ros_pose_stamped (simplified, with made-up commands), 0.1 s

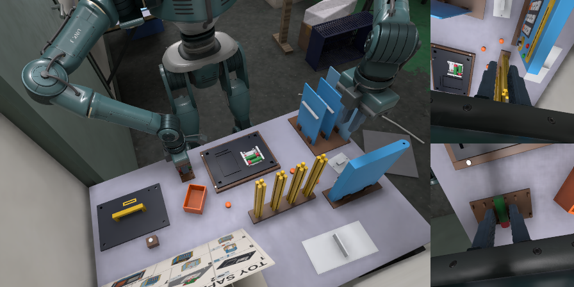R 366 -216 24, 1 0 -100, 100 0 1, 22. L 575 189 277, 1 -1 -100, 100 4 1, 18. Base. Camera 843 -202 768, -57 13 -81, 35 93 -10
right_pose: {position: {x: 0.3661, y: -0.2158, z: 0.0235}, orientation: {x: 0.707, y: 0.707, z: 0.004, w: 0.005}}
right_gripper: {position: 0.0220}
left_pose: {position: {x: 0.5753, y: 0.1887, z: 0.2767}, orientation: {x: 0.692, y: 0.722, z: 0.000, w: 0.004}}
left_gripper: {position: 0.0180}
base: {forward: 0.0000, left: 0.0000, turn_left: 0.000}

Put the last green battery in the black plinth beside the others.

right_pose: {position: {x: 0.3660, y: -0.2168, z: 0.0206}, orientation: {x: 0.707, y: 0.707, z: 0.004, w: 0.006}}
left_pose: {position: {x: 0.5752, y: 0.1890, z: 0.2771}, orientation: {x: 0.691, y: 0.722, z: 0.000, w: 0.004}}
